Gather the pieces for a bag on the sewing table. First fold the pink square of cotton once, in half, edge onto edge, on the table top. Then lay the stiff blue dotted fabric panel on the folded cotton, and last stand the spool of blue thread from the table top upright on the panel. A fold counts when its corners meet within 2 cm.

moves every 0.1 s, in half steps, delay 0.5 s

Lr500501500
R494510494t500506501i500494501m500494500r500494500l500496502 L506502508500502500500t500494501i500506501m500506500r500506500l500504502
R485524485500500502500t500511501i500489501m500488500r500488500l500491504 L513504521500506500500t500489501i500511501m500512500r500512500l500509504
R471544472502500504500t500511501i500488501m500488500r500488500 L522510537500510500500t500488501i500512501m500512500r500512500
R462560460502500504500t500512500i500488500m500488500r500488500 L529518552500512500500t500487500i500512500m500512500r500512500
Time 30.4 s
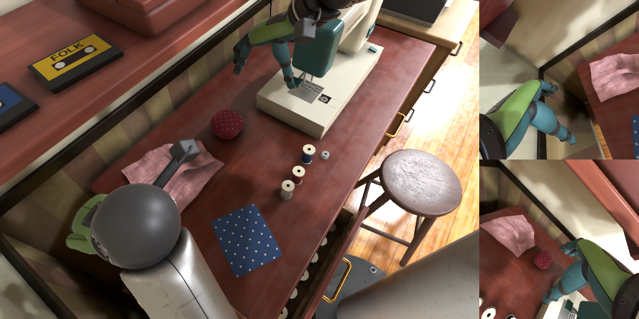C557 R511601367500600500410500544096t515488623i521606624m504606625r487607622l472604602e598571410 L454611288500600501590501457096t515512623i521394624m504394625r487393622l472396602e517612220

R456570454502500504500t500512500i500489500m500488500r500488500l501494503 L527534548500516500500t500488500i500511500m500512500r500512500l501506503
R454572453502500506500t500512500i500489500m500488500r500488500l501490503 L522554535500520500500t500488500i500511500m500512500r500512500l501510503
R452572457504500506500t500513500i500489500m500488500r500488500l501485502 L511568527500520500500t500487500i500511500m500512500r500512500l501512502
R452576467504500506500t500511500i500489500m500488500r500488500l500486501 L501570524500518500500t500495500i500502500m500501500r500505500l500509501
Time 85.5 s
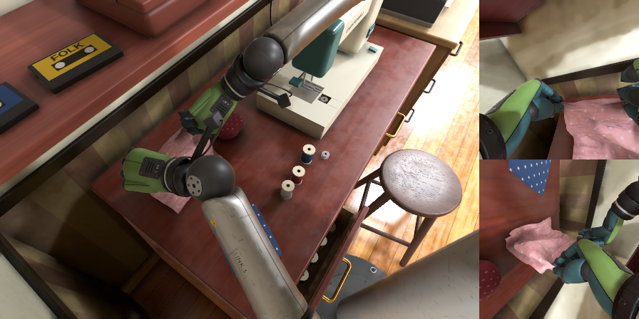C557 R472629359440566546462526411000t516543624i522552626m505548626r487547621l472549609e575560402 L449629328471588537592537485000t515449623i523442628m505450626r487453621l472451610e529620236

R477548515491500489500 L477548515496502498500
R483536511492500492500 L485536509
R490524507496500494500 L490524507500500500500
R494516504 L494514504
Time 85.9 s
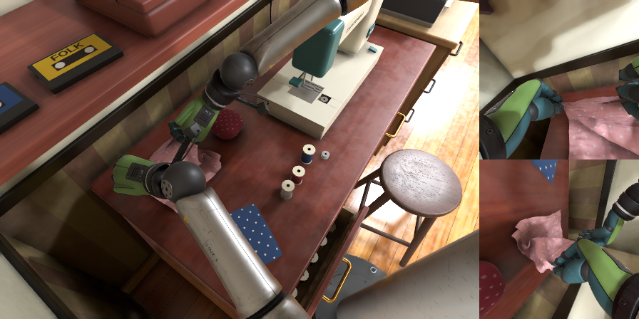C557 R464642363443571542464525410000t516543624i522552626m505548626r487547621l472549609e566562394 L441642333477591534593531479000t515449623i523442628m505451626r487453621l472451610e524617242

R498506502498500500500 L498506502
hold
R500500502500500500500
hold
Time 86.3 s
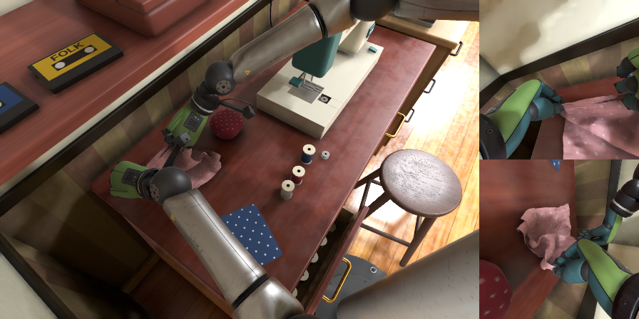C557 R458654367450578538465522409000t516543624i522552626m505548626r487547621l472549609e561572386 L435654336481593531593528475000t515449623i523442628m505451625r487453621l472451610e521613248

hold
hold
hold
hold
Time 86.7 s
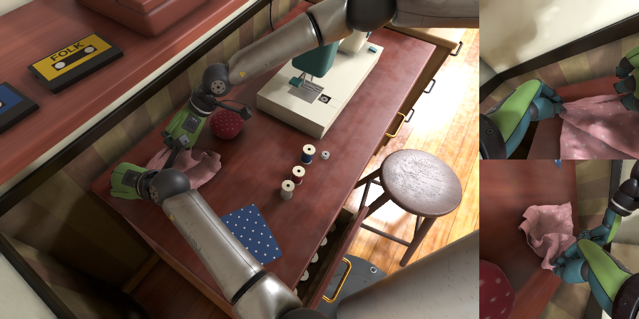C557 R457656368451579537465521409000t516543624i522552626m505548626r487547621l472549609e561574384 L434656337481593532593528475000t515449623i523442628m505451625r487453621l472451610e520613249

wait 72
Rt504530483i497480491m500493495r499505501l499505501 Lt504473484i497523490m499507495r500496501l499496501
Rt501504496i499501498m499511500r499515502l498517501 Lt501500497i498503496m499490499r499485502l498484501
Rt499479501i499519500m499521500r500525501l499524500 Lt500527502i499487498m499475502r499478501l499476500
Rt500474501i499521500m500524499r501524500l501521499 Lt502530502i500482499m500475501r500478500l501476499
Rt500473502i499521499m500517499r501514499l501510499 Lt501538502i499483499m500481501r501487499l502486499
Rt500488500i500509499r501506499l501507499 Lt500517500i500492500m500493499r501492499l502494499
Rt500497500 Lt499506500i500499500
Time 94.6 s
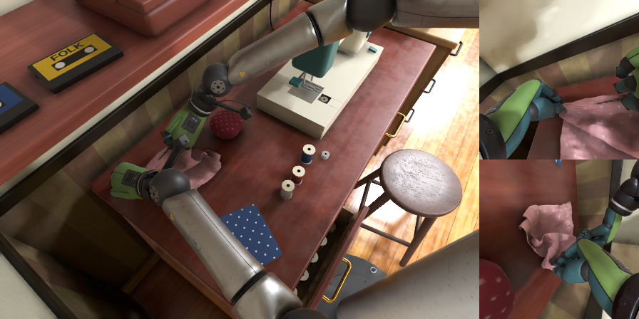C557 R457656368451579537465521409000t515543624i522552626m505549626r487548621l472550610e561574384 L434656337481593532593528475000t515449623i522441628m505451625r487452621l472450610e520613249

Rt500501500 Li500502500
Lt500498500
Rt500501500 Lm500501500
R500498500 L500498500t500499500
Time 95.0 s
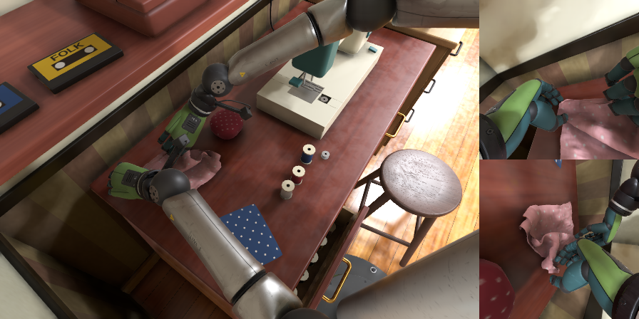C557 R457656368451579537465521409031t515524624i521570626m504571626r487573622l472573610e561574384 L434656337481593532593528475029t516472625i521428626m504428626r486429622l471425610e520613249

R500494500 L500496500
R500486500 L500488500
R502478498 L500480498
R529474488502496498500 L504474494
R563470475504494498500 L509472486
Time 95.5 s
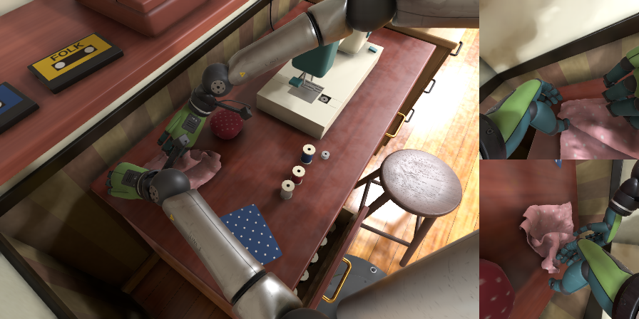C557 R457656368451579537465521409043t515518624i521576625m504575625r488576622l472578609e561574384 L434656337481593532593528475043t515482624i521425625m504424625r487424622l473422609e520613249

R584468468504492496500 L517466477
R588466467506488492500 L526460471500502500500
R586466467507484488500 L529470474494510498500
R586466467507482486500 L531486480486520495500
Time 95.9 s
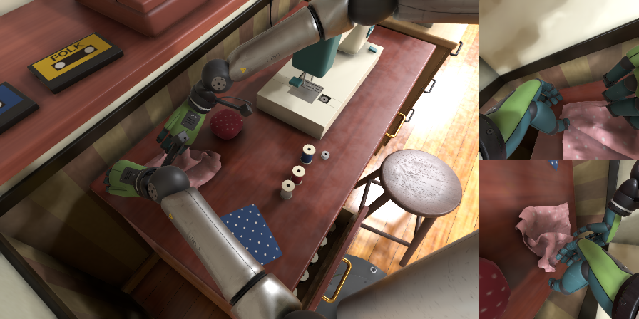C557 R458653367451579537466522409042t515518624i521576625m504575625r488576622l472578609e561572386 L434653337481593531593528475042t515482624i521425625m504425625r487424622l473422609e520613248

R586466469509480486500 L535504486480528493500
R586466469511478485500 L537512488478530493500
R580474470511474483500 L539516488476530493500
R572480474513470483500 L541516490476530493500
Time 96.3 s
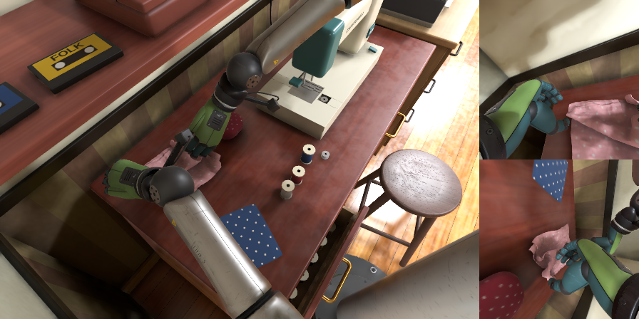C557 R476646360451579536474526407042t515518624i521576625m504575625r488576622l472578609e568559397 L439645332481593531592528473042t515482624i521425625m504425625r487424622l473422609e521615242

R565484475513470483500 L541518490478530493500
R563486475513470483500 L541518490478530493500
R551490479511474485500 L532514492482526493500
R537492484509480488500 L524510493488520495500
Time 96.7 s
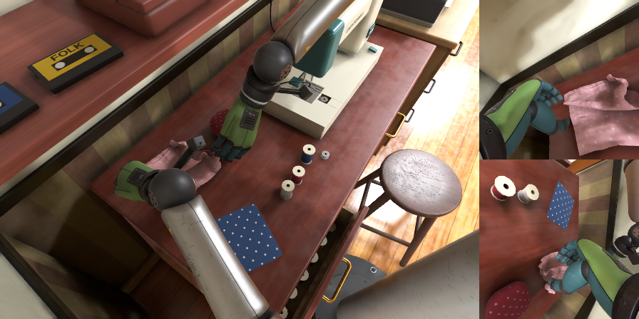C557 R495638353454582534492534406042t515518624i521576625m504575625r488576622l472578609e574550403 L447646328490597520586518452042t515482624i521425625m504425625r487424622l473422609e518614235

R521496491504490494500 L514506495492510498500
R508498496502496496500
L500500502
R498500500500500500500
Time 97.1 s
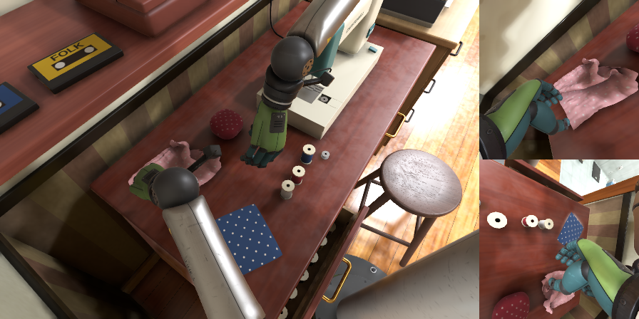C557 R509635348456584532517543411042t515518624i521576625m504575625r488576622l472578609e576545404 L456650325498600504573505432042t515482624i521425625m504425625r487424622l473422609e515611231

R498500500
R500500500500498500500
R500500500515470489500
R500502500533432476500
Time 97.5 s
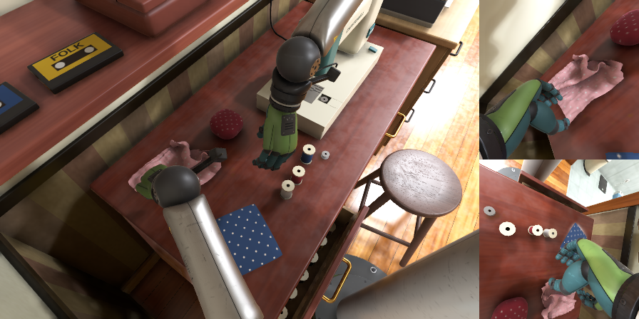C557 R513634346458585532525545414042t515518624i521576625m504575625r488576622l472578609e576543404 L458651324499600500569500427042t515482624i521425625m504425625r487424622l473422609e514610230

R498502500544414468500
R500500500546410466500e416472421
R500500500548408467500e420476416
R500500500548408467500e438512429
R500500500548408467500e457550448
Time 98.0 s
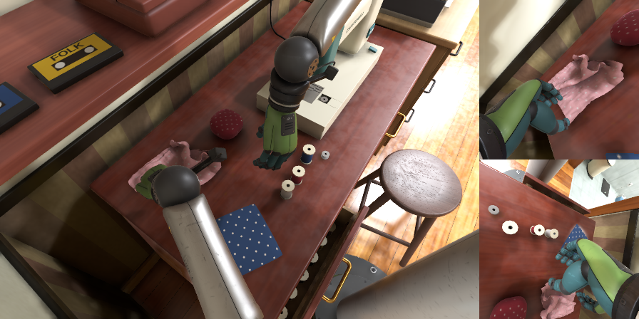C557 R513634346457585531528546416042t515518624i521576625m504575625r488576622l472578609e573542402 L458651324500600500569500427042t515482624i521425625m504425625r487424622l473422609e514610231

R500500500548408467500e461544448
R498500500548410467500e465530446
R500500498548410467500e465510442
R500502500548408467500
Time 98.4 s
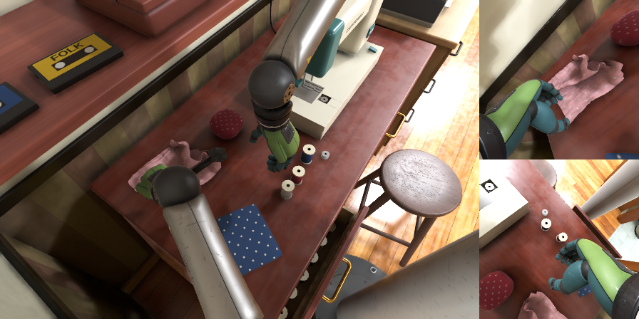C557 R513634346457585531583551478042t515518624i521576625m504575625r488576622l472578609e556537387 L458651324500600500569500428042t515482624i521425625m504425625r487424622l473422609e514610231

R500500500548410469500e475494451
R500500500548410469500e487512473
R500502500546410468500e496518492
R500500500546412468500e502510504
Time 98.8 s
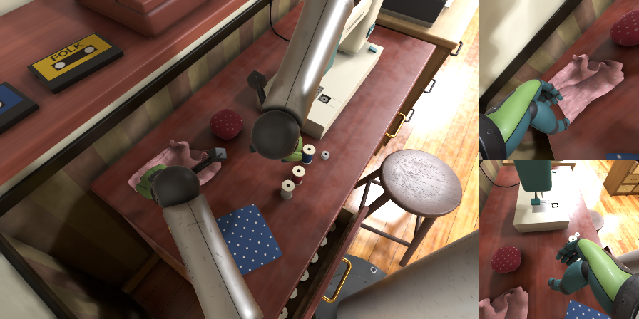C557 R513634346457585530586528543042t515518624i521576625m504575625r488576622l472578609e548545376 L458651324500600500569500428042t515482624i521425625m504425625r487424622l473422609e514610231

R500500500546410466500e503500510
R500500500546410466500e504480508
R498500500544412468500e511476523
R481506509525432473500e526478547
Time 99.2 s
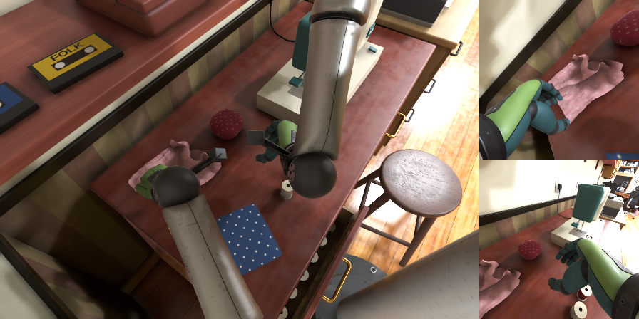C557 R513634346457585531537485592042t515518624i521576625m504575625r488576622l472578609e543545366 L458651324500600500569500428042t515482624i521425625m504425625r487424622l473422609e514610231

R459514522503460476500e538482568
R442520529491476475500e544486570
R438520531487480475500e543486562
R440518529487480477500e541494554
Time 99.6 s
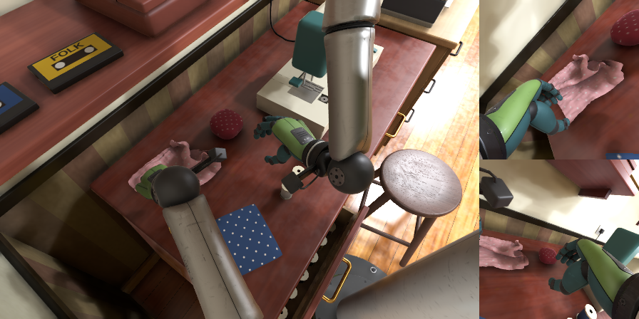C557 R513634346458585531466453582042t515518624i521576625m504575625r488576622l472578609e543544367 L458651324500600500569500428042t515482624i521425625m504425625r487424622l473422609e514610231

R438518529487480477500e541506550
R440520531487482475500e536514542
R438520531487482475500e528518532
R440520529487480477500e519520519
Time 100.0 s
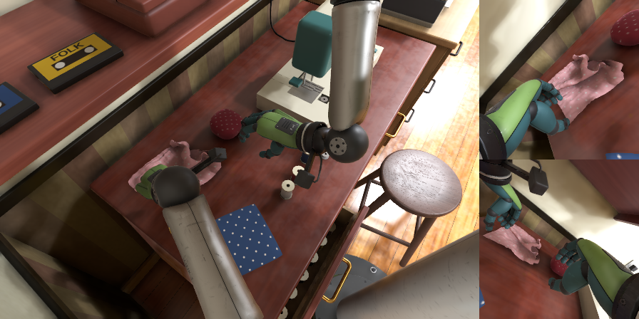C557 R506638350465591524424458550042t515518624i521576625m504575625r488576622l472578609e550540379 L458651324500600500569500428042t515482624i521425625m504425625r487424622l473422609e514610230

R440520529487480475500e508518508
R451516523489484479500e498516498
R461510516493488488500e494514494
R479506509496494494500e496510496
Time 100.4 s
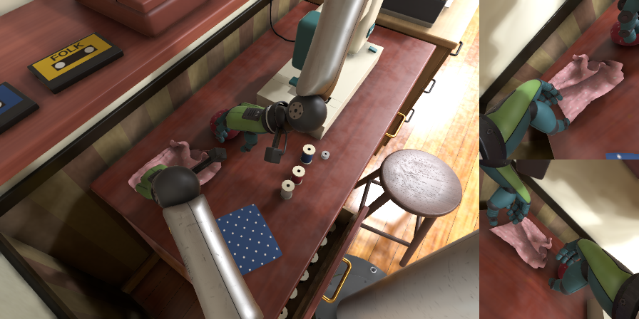C557 R493643356480597512411477540042t515518624i521576625m504575625r488576622l472578609e559540390 L458651324500600500569500428042t515482624i521425625m504425625r487424622l473422609e514610230

R494502504498498498500
R498500502
hold
R500500500
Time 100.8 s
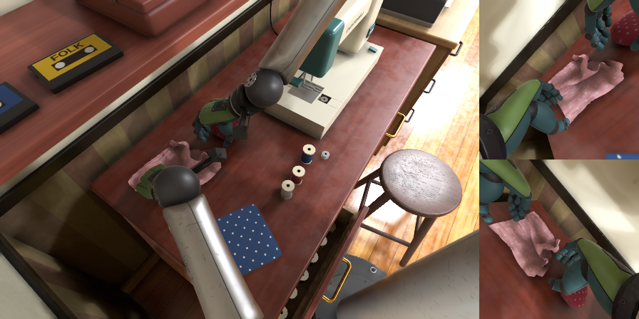C557 R483647361495600503404495529042t515518624i521576625m504575625r488576622l472578609e560544392 L458651324500600500569500428042t515482624i521425625m504425625r487424622l473422609e514610231

hold
Rt500502500i500499500m500499500r500498500l500498500
R496508498500490500500t500505500i500495500m500495500r500495500l500494500 L498508500
R492516496500476500500t500505500 L498516498500498500500
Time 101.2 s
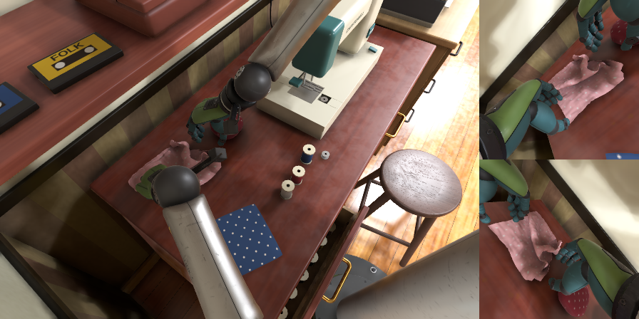C557 R479648362500600500403500525042t515518624i521576625m504575625r488576622l472578609e560545391 L458651324500600500569500428042t515482624i521425625m504425625r487424622l473422609e514610231

R490520493500470500500t500505500i500495500m500495500r500495500l500494500 L498522498500496500500
R488520491500468502500t500504500i500495500m500495500r500495500l501496500 L496522498500494500500
R488520491500468502500t500504500 L496520500500494500500
R490520493500468500500t500508498i500496499 L496522500
R492526496500476500500t500501500i500499500l500499500 L496522498500496500500
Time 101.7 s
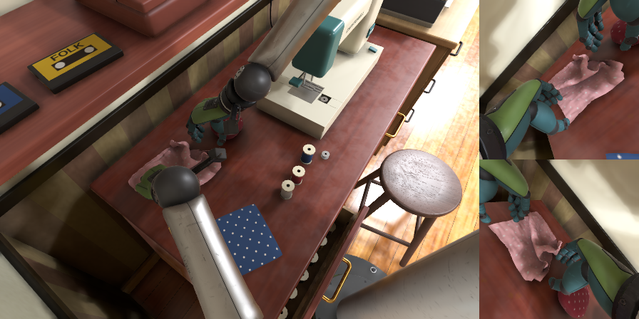C557 R479648362500600500402500522039t515520624i521574625m504574625r488574622l472576609e560545391 L458652324500600500569500428042t515482624i521425625m504425625r487424622l473422609e514610231

R494532498500486502500t500506499i500497500m500498500 L496520498500494500500
R498528498500494500500t501515495i500492498m500495498 L498516500
R500516500500498500500t500498500i500500501m500500501 L500510500
R498508500i500503501m500502501 L502510498m500499500
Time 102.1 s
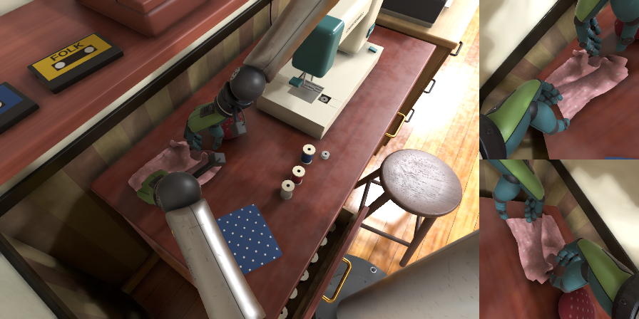C557 R477652361499600500400499502028t515525625i521568625m504568625r488568622l472570609e557547388 L457656324500600500571500430042t515482624i521425625m504425625r487424622l473422609e515612231

R500508502t499490503 Lm500498500
R500506500m500501500
R500506500 L500508498i501498500
R498506502 Lm500499501
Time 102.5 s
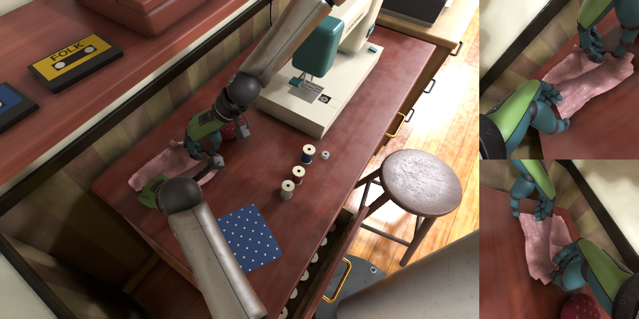C557 R476659360499600500401499486015t515534623i521563625m504565625r488567622l473569609e554549385 L457660324500600500574500432041t515482624i521425625m504426625r487424622l473422609e516612232

R498508500
R500508500
hold
Li500499501m501498501
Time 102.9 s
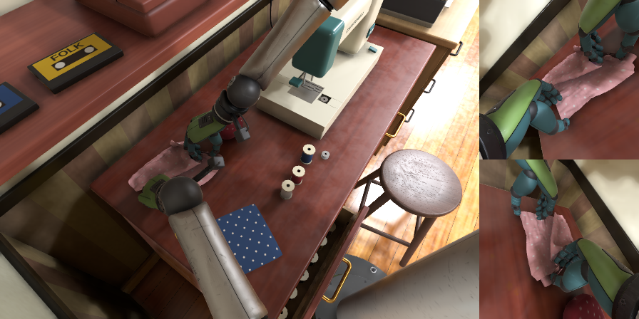C557 R476660360499600500401499485023t515528624i521566626m504567626r488567622l473569609e554551385 L457660324499600500574501432041t515482624i521426625m504425625r487424622l473422609e517612232

Ri500501500
hold
hold
Rt501500500 Lt500498500i500502500m500501501r500502500l500501500
Lt500495500i500506500m499505500r500505500l500505500
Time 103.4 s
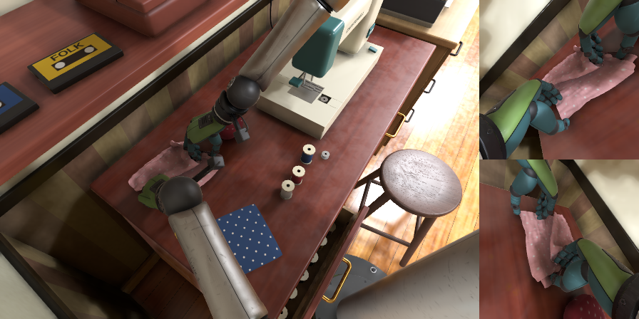C557 R475661360499600500401499486024t515527624i521566625m504566625r488567622l473569609e554551384 L456660324499600500574501432042t515482624i521425625m504425625r487424622l473422609e516612232

Lt500495500i500506500
Lt500495500i500507500m500506500r500505500l500505500
Lt500495500i500507500m500505500r500505500l500505500
Li500507500m500505500r500505500l500505500
Lt500495500i500507500m500505500r500505500l500505500
Ri500501500 Lt500495500i500508499m500505500r500505500l500505500
Rt500500501 L502510496498500498500t500495500i500508499m500505500r500505500l500505500
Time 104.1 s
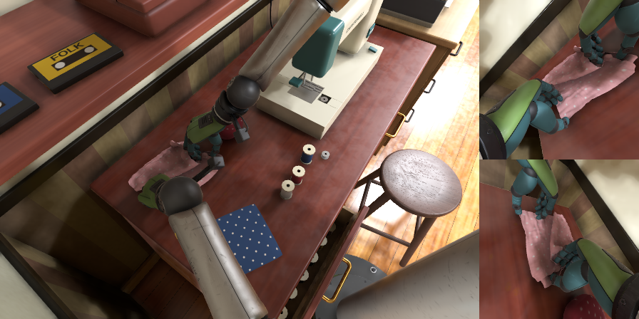C557 R475661360499600500401499486024t515527624i521566625m504566625r488567622l473569609e554551384 L456660324499600501574501432035t515478625i521428626m504428625r487428622l473426609e517612232

Lt500495500i500507500m500505500r500505500l500505500
Lt500495500i500505500m500505500r500505500l500505500
Lt500494500i500506500m500505500r500505500l500505500
Lt500494500i500506500m500505500r500505500l500505500
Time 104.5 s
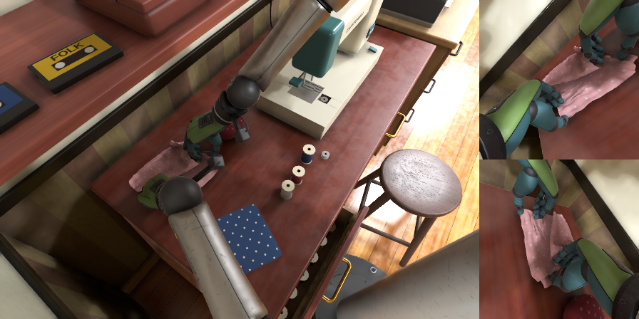C557 R475661360499600500401499486024t515527624i521566625m504566625r488567622l473569609e554551384 L456660324499600501574501432024t515473625i521435626m504434625r487434622l473432609e517612232

Ri500499500 Lt500493500i500506500m500505500r500505500l500505500
Rt500499500 L500508498t500492499i500507498m500505500r500505500l500505500
Lt500491499m500505500r500505500l500505500
Lt500490499m500505500r500506500l500506500
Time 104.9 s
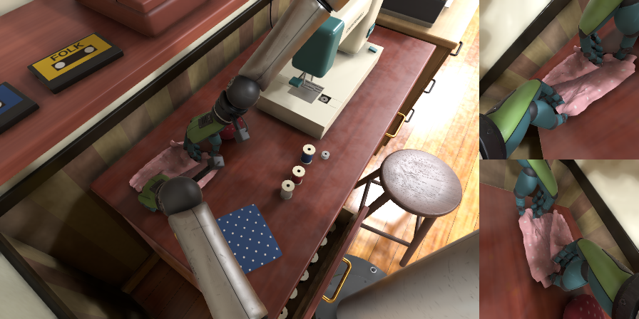C557 R475661360499600500401499486024t515527625i521567625m504566625r488567622l473569609e554551384 L456660324500600501574501432011t515468625i521443626m504441625r487440622l472438609e516612232

Rt500499500 L500508498t500490499m500505500r500505500
Lt500489497i499502499m500502499
Lt503473489i498512495m501506496
Rt500499500 L500508498t505459479i497520491m501511494
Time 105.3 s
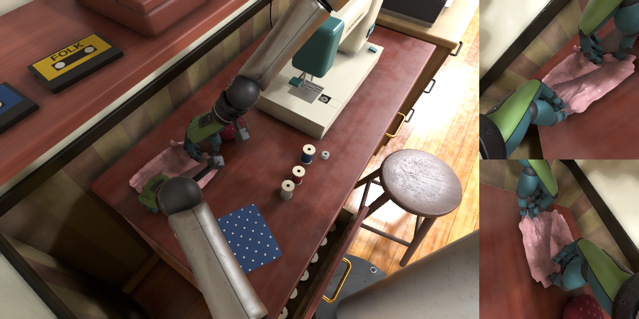C557 R475661360499600500401499486024t515528625i521566625m504566625r488567622l473569609e554551384 L457660324500600500574500432001t515465626i521450625m504447626r487446622l472445609e516612232

Lt507453472i496525487m501513492
L498506498m501513493
Lt508454473
hold
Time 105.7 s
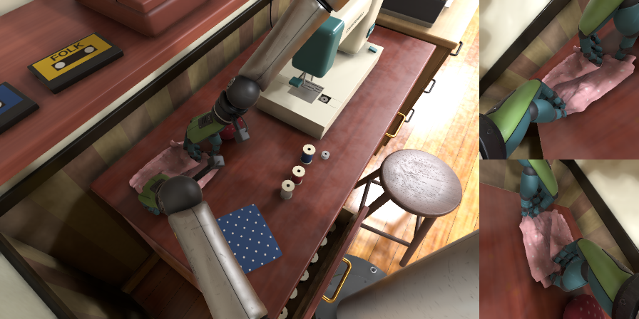C557 R475661360499600500401499486024t515527625i521566625m504566625r488567622l473569609e554551384 L457660324500600500574500432000t515463627i522450625m504451626r487452622l472450609e516612232

L500508498
hold
hold
L498496496
Rt501500500 L498490494
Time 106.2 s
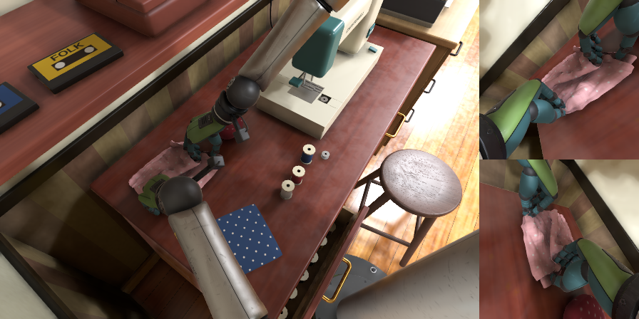C557 R475661360499600500401499486024t515527624i521566625m504566625r488567622l473569609e554551384 L457660324500600500574500432000t513460625i522450625m504451626r487453622l472451609e516612232

R502508500 L497488490
L497490488
L495492488
L495494490
L496498492
L496500492
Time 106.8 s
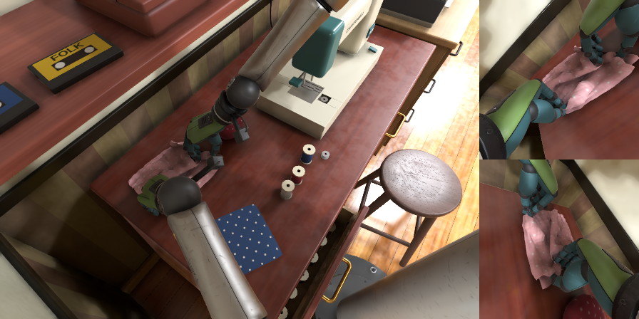C557 R475661360499600500401499486024t515527624i521566625m504566625r488567622l473569609e554551384 L456659323500600500574500432000t513460625i522450625m505450626r487453622l472451609e516612232

hold
hold
Rt500500501
hold
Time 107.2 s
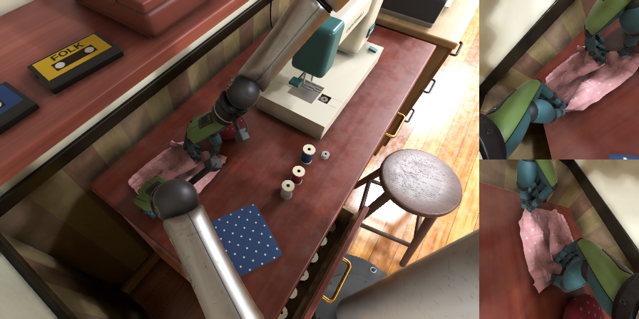C557 R475661360499600500401499486024t515527624i521566625m504566625r488567622l473569609e554551384 L456657321500600500574500432000t513460625i522450625m505450626r487453622l472451609e516612229

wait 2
R500492500t500497500i500503500m500502500r499502500l500502500
R502484498t500494500i500505500m500505500r499504500l500505500e511494515
R506476498500504500500m500504500r500504500e523500527
R512474499500510500500t500498500e530508534
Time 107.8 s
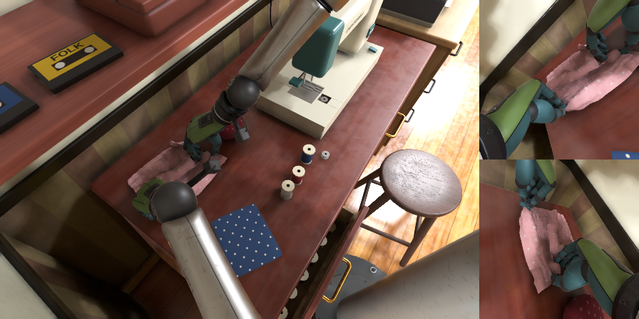C557 R475661360499600500401499486024t515527625i521566625m504566625r488567622l473569609e554551384 L455657319500600500574500432000t513460625i522450625m505450626r487453622l472451609e516612229

R512478497500518500500e536522536
R516488495498526500500e536536532
R518494495498530500500e529534524
R518496495500532500500e519526513
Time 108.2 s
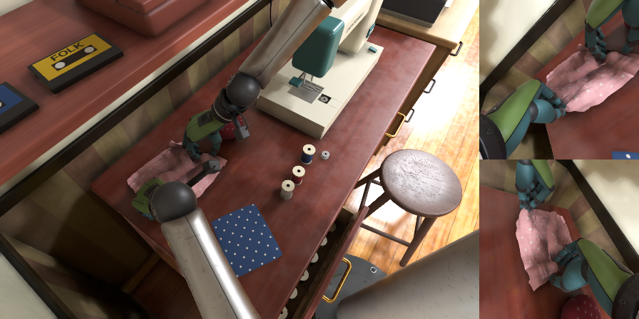C557 R476658360499600500401499486031t515524625i521569625m504570625r487570622l473572609e555550385 L455657319500600500574500432000t513460625i522450625m505450626r487453622l472451609e516612229

R520496495500532500500
R520496495500530500500
R516496495500522500500
R512498497500516498500
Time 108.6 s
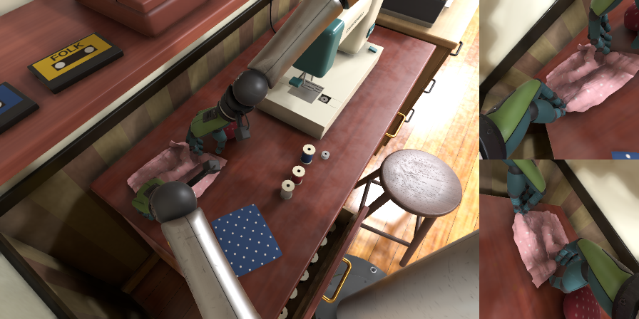C557 R479655359499600500400499499033t515523625i521571625m504571625r488571622l473574609e562555393 L455657319500600500574500432000t513460625i522450625m505450626r487453622l472451609e516612229

hold
R500500500500502500500
R500502500
hold
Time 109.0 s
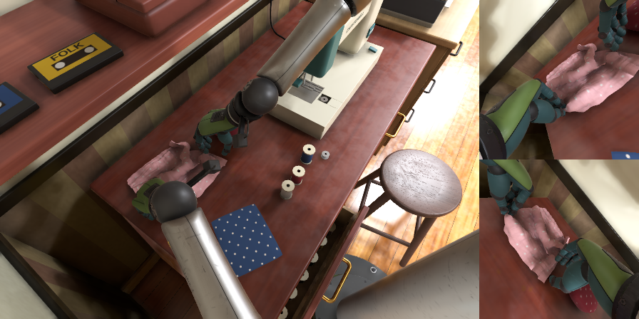C557 R483654358499600500403499525033t515523625i521571625m504571625r488571622l473574609e566559395 L455657319500600500574500432000t513460625i522450625m505450626r487453622l472451609e516612229

R500500500
hold
R500502500
R500510496500502500500
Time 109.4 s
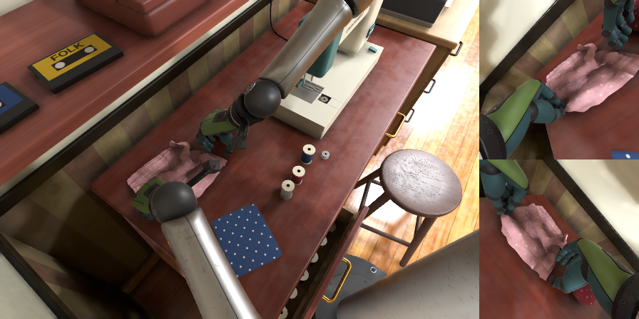C557 R484653358500600500405500530033t515523625i521571625m504571625r488571622l473574609e566560395 L455657319500600500574500432000t513460625i522450625m505450626r487453622l472451609e516612229

R500520492500504498500
R501526490502506498500
R502526492502506500500
R502518496
R500510498
R500506500
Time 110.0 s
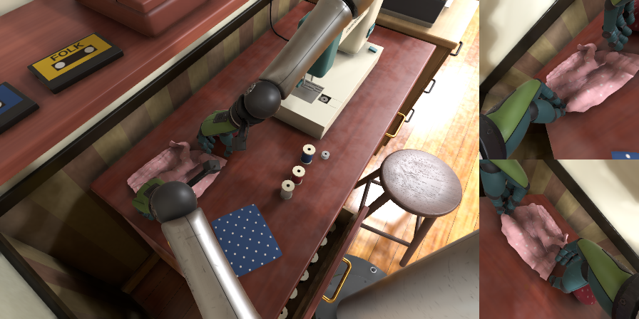C557 R484654357500600500405500530033t515523625i521571625m504571625r488571622l473574609e566561395 L455657319500600500574500432000t513460625i522450625m505450626r487453622l472451609e516612229

R500506500
R500508500
R500508500
R500508500
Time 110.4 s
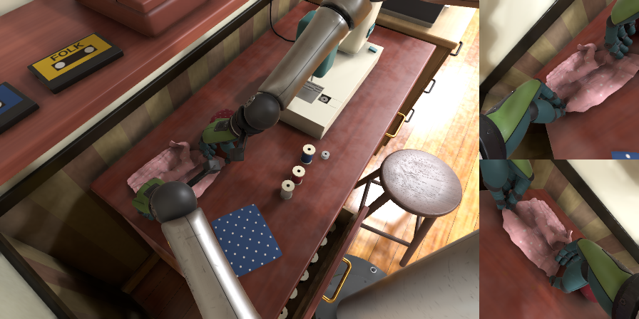C557 R485659356500600500406500534033t515523625i521571625m504571625r488571622l473574609e565564392 L455657319500600500574500432000t513460625i522450625m505450626r487453622l472451609e516612229

hold
Rt500500499
hold
L500500500
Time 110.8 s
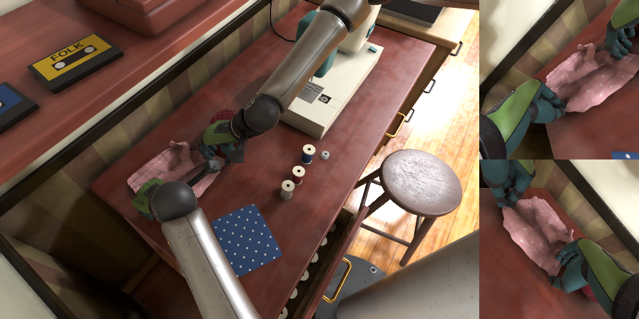C557 R485661356500600500406500534033t515523625i521571625m504571625r488571622l473574609e564565392 L455657319500600500574500432000t513460625i522450625m505450626r487453622l472451609e516612229

Rt500501500m500501500
hold
Rt501504500i500499500m500499500r500496500l500495500
Rt501511498i500495499m500497499r500494500l500494500
Rt502525493i499487497m500493498
Rt504537485i499480494m500489497r500497500l500497500
R502506500t504533485i499481494m500489497r500497500l500497500
Rt503520490i500486495m500491498r500495500l500495500
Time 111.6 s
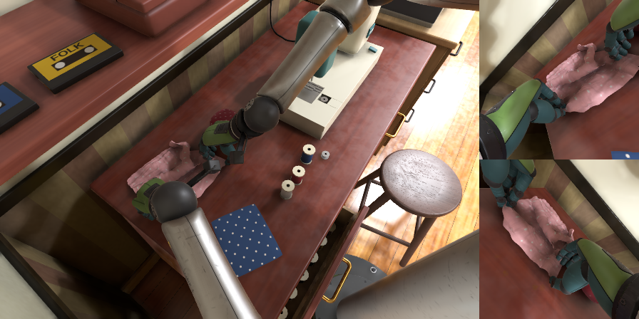C557 R485661356500600500406500534034t515522624i521571625m504571625r488571622l473574609e564566392 L455657319500600500574500432000t513460625i522450625m505450626r487453622l472451609e516612229

R500506500i500485495m500494499r500495500l500495500
Rt503518491i500482494m501494499r500495500l500495500
Rt503518490m501494498r500496500l500496500
Rt503519489i498480492m501493498r500496500l500496500
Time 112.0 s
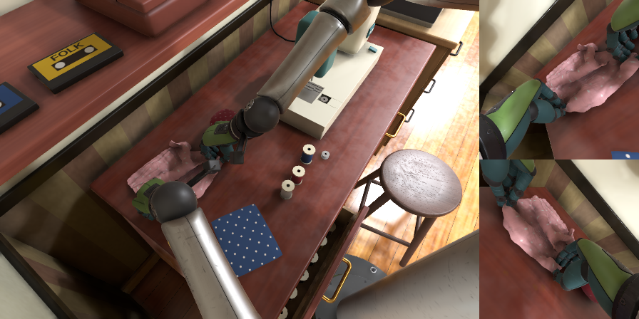C557 R485662356500600500406500534010t516538620i521562623m504566623r488566622l472568609e564566392 L455657319500600500574500432000t513460625i522450625m505450626r487453622l472451609e516612229

R502508498t503520489m500492498r500497500l500497500
Rr500497500
Rt504521488i499479491l500498500
Rt505521488i500478491m501492497r500498500l500498500
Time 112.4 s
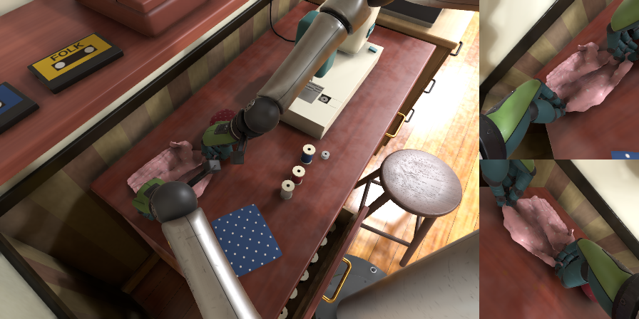C557 R485662356500600501406499534000t517549617i522559624m504557622r488560622l472562609e564566392 L455657319500600500574500432000t513460625i522450625m505450626r487453622l472451609e516612229

Ri500477491
hold
Rt506522487m501491496r500499500l501499500
Rt504523487i497477490r500498500l500498500
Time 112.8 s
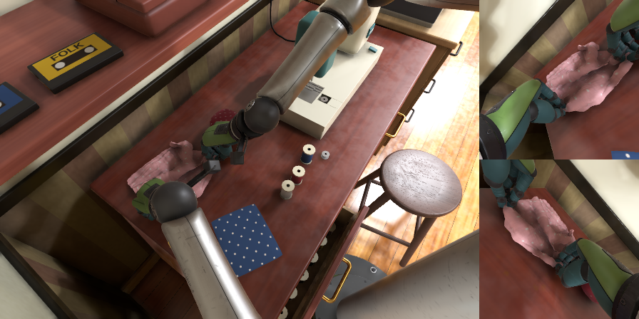C557 R484661355499600500406499533000t515550617i520560624m504555623r488556622l472558609e564566391 L455657319500600500574500432000t513460625i522450625m505450626r487453622l472451609e516612229

Rm500491496
hold
Rt502523486i494477490m500492496r500499500l500499500
Rt502524486i494476490r500499500l501499500
